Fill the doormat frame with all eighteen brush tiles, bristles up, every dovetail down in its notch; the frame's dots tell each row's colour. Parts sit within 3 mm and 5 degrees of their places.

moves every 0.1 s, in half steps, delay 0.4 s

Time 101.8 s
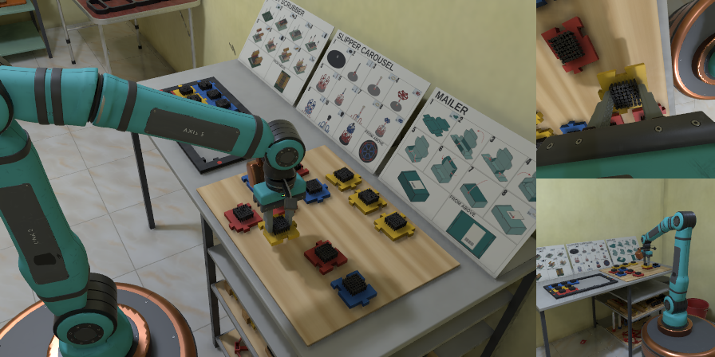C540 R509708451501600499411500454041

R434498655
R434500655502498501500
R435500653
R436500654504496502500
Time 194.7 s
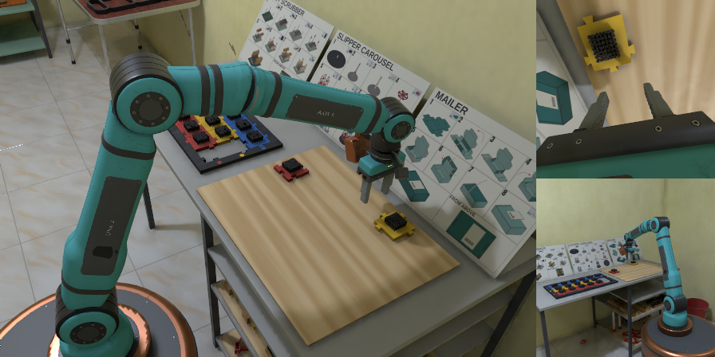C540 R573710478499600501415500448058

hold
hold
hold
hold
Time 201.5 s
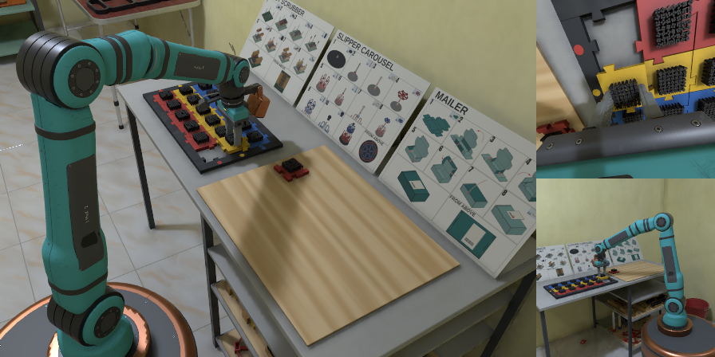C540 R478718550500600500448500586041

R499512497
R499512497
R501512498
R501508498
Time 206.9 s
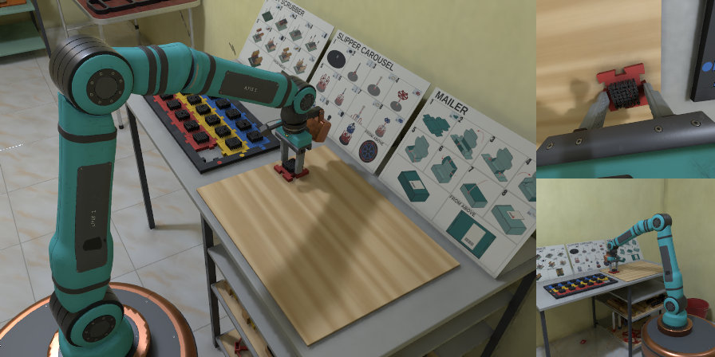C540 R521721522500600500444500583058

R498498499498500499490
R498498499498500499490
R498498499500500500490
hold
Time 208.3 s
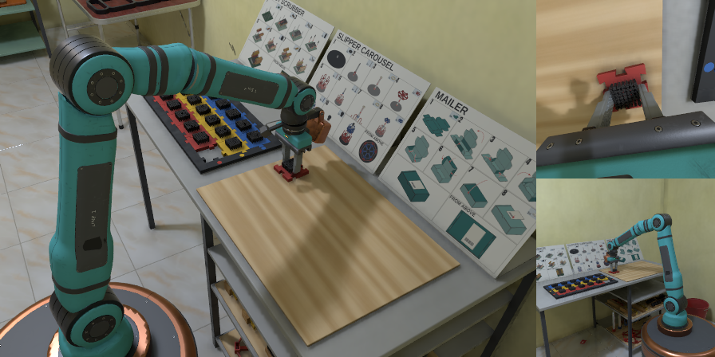C540 R521721522500600500443500582041

R357482543501398501500
R352492544501394502500
R352498542501394502500
R356502543501394502500
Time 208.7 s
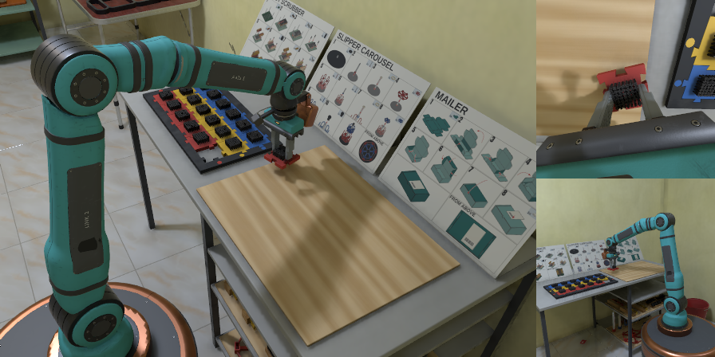C540 R512710525501600500425501566041

R365506540500398502500
R380514536500408502500
R404526527500432502500
R431538520501458503500
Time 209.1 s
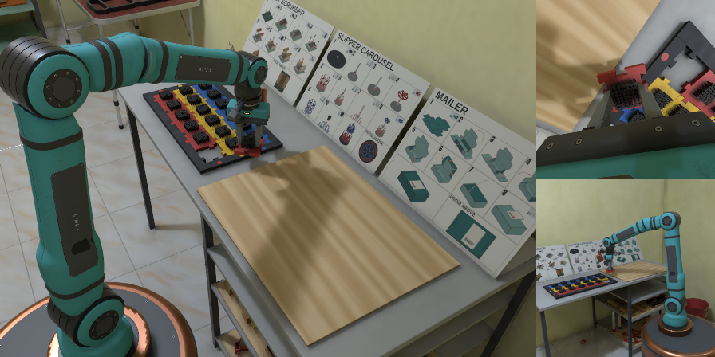C540 R487708532501600500401501510041

R459544511
R481542506
R494528499
hold
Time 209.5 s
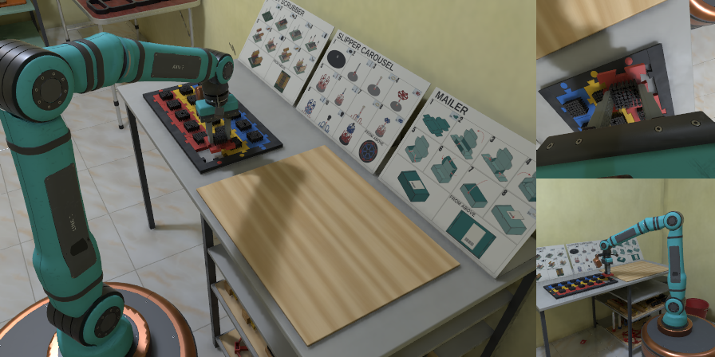C540 R466710539501600500410501457041

hold
hold
hold
hold
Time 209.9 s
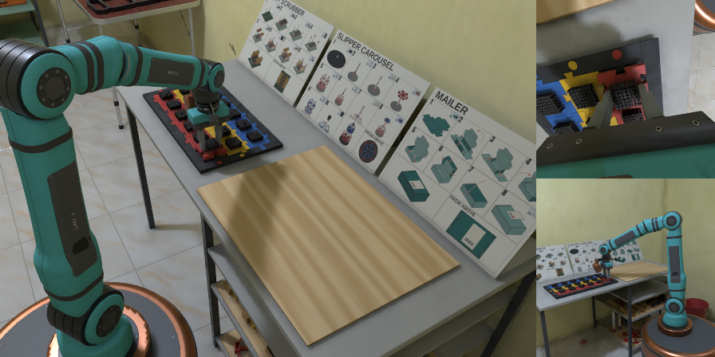C540 R461718541500600500414500449041

R501498498
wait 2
R501498498
R501500498
R501502498
R499506497
R499510497
R499512497
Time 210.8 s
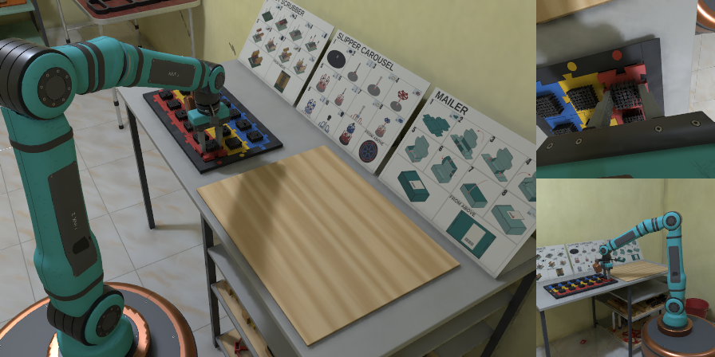C540 R462718540500600500414500449041

R499512497
R501512498
R501510498
R501506498
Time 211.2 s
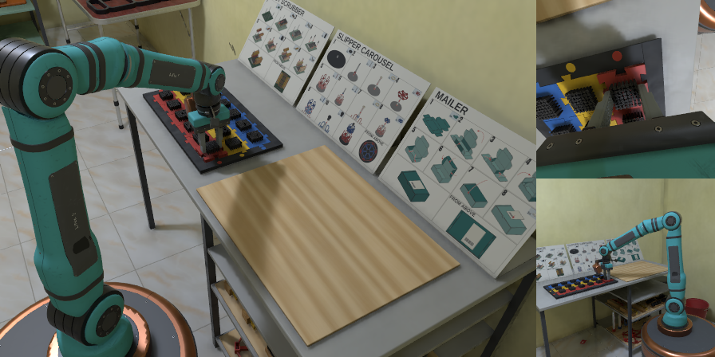C540 R462720540500600500414500449041

hold
hold
R499498497
hold
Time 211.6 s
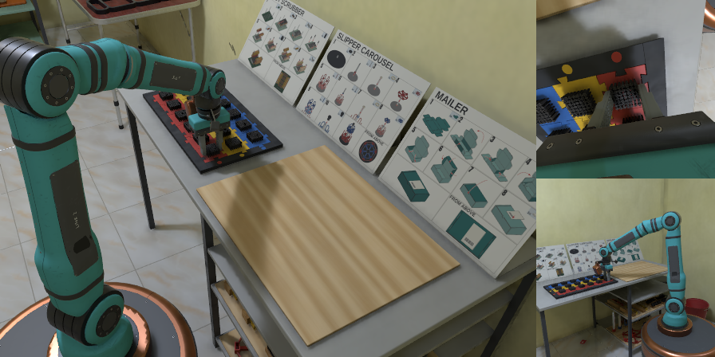C540 R462722540500600500414500450041

hold
R499498497500500500500
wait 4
R499498497500500500517
hold
hold
hold
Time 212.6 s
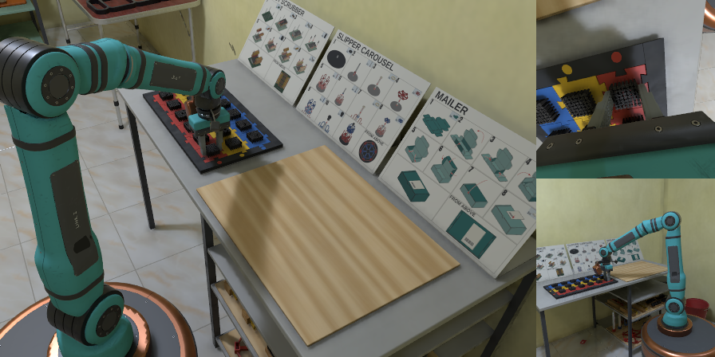C540 R462722540500600500414500450041

R500496500
R500482500
R501464498
R499434495
R498408492
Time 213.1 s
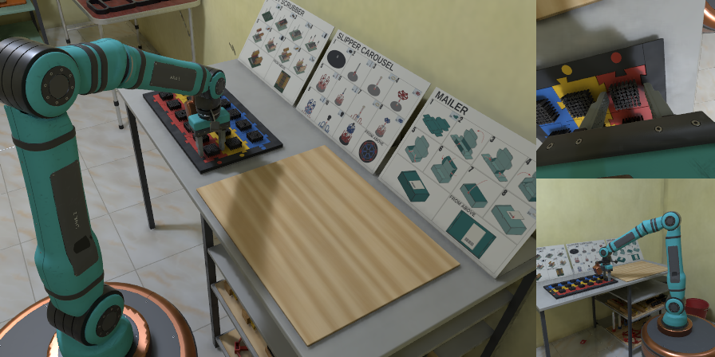C540 R462722540500600500414500450058

R494386487
R489376482
R488382477
R486396473
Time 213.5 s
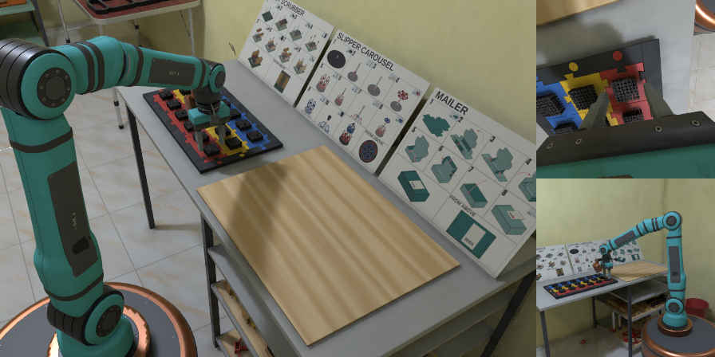C540 R462715540500600500414500450058

R488422477
R491444483
R496468491
hold
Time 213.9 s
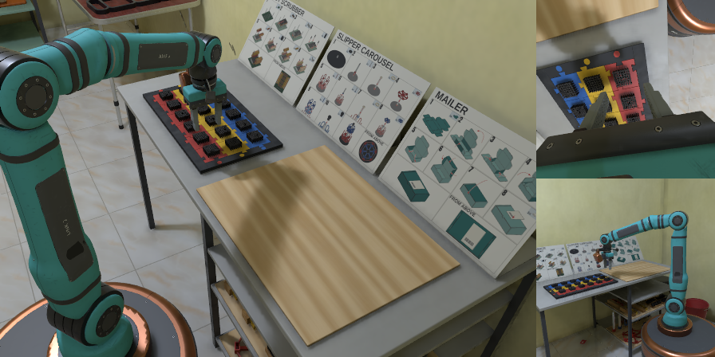C540 R460695537500600500414500450058

hold
hold
hold
hold
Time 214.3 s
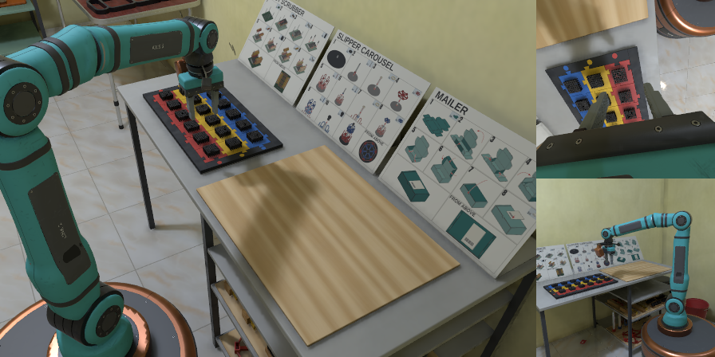C540 R459686535500600500414500450058

hold
hold
hold
hold
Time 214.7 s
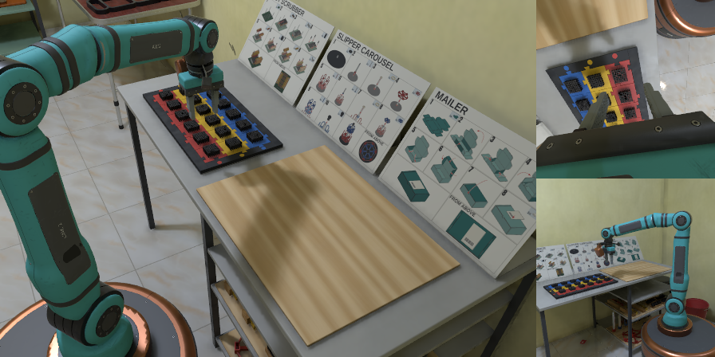C540 R459686535500600500414500450058

hold
hold
hold
hold
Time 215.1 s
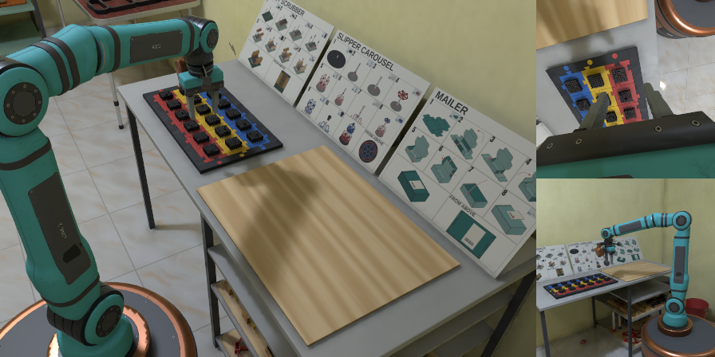C540 R459686535500600500414500450058

done
